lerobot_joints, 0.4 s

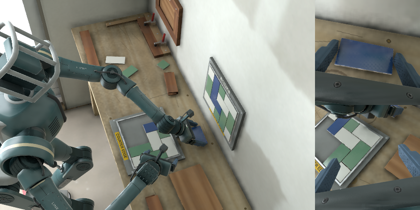R joints 54 53 -49 103 -88 60 -26, 525 -156 152, 34 67 -65, 89 -45 0, 104. L joints 79 -5 -106 41 -137 54 82, 714 14 31, 74 13 -66, 17 -99 0, 98. Torso joints 268. Base. Camera 381 -977 1562, 9 60 -79, 99 -12 2
{"right_j1.pos": 53.9, "right_j2.pos": 53.3, "right_j3.pos": -48.5, "right_j4.pos": 103.2, "right_j5.pos": -87.9, "right_j6.pos": 59.8, "right_j7.pos": -26.3, "right_grip.pos": 95, "left_j1.pos": 79.3, "left_j2.pos": -5.1, "left_j3.pos": -106.2, "left_j4.pos": 41.3, "left_j5.pos": -137.4, "left_j6.pos": 53.8, "left_j7.pos": 82.3, "left_grip.pos": 89, "t1.pos": 267.6, "forward.pos": 0.0, "left.pos": 0.0, "turn_left.pos": 0.0}

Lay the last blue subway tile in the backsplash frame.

{"right_j1.pos": 54.2, "right_j2.pos": 53.3, "right_j3.pos": -48.5, "right_j4.pos": 103.2, "right_j5.pos": -87.9, "right_j6.pos": 60.1, "right_j7.pos": -26.0, "right_grip.pos": 95, "left_j1.pos": 86.8, "left_j2.pos": 5.2, "left_j3.pos": -108.2, "left_j4.pos": 68.4, "left_j5.pos": -138.5, "left_j6.pos": 66.1, "left_j7.pos": 93.9, "left_grip.pos": 81, "t1.pos": 264.9, "forward.pos": 0.0, "left.pos": 0.1, "turn_left.pos": 0.0}
